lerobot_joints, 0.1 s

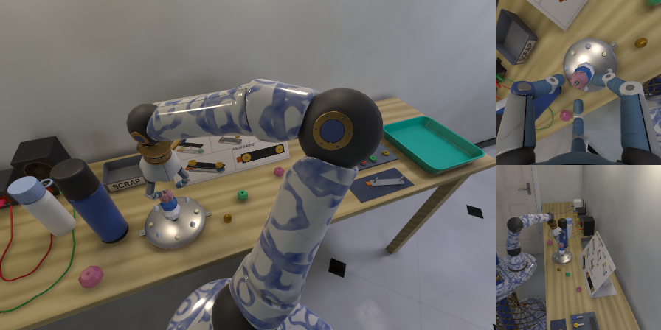R joints 106 32 109 124 -45 56 -139, 425 -121 1067, 29 -10 -95, -91 30 -30, 48, tips 0 -32 146, 28 16 146, -28 16 146. Torso joints 535. Base. Camera -10 87 1562, 43 -57 -70, -80 -60 0
{"j1.pos": 106.5, "j2.pos": 31.7, "j3.pos": 108.6, "j4.pos": 124.2, "j5.pos": -44.5, "j6.pos": 56.4, "j7.pos": -139.1, "grip.pos": 34, "thumb_x.pos": 0.0, "thumb_y.pos": -32.2, "thumb_z.pos": 146.3, "index_x.pos": 27.6, "index_y.pos": 16.2, "index_z.pos": 146.2, "middle_x.pos": -27.9, "middle_y.pos": 16.1, "middle_z.pos": 146.2, "t1.pos": 535.1, "forward.pos": 0.0, "left.pos": 0.0, "turn_left.pos": 0.0}

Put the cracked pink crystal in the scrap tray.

{"j1.pos": 102.6, "j2.pos": 30.5, "j3.pos": 103.9, "j4.pos": 126.9, "j5.pos": -47.2, "j6.pos": 50.4, "j7.pos": -137.1, "grip.pos": 34, "thumb_x.pos": 0.0, "thumb_y.pos": -32.3, "thumb_z.pos": 146.3, "index_x.pos": 27.4, "index_y.pos": 15.6, "index_z.pos": 145.9, "middle_x.pos": -27.7, "middle_y.pos": 15.4, "middle_z.pos": 145.9, "t1.pos": 535.1, "forward.pos": -0.1, "left.pos": 0.2, "turn_left.pos": 0.0}
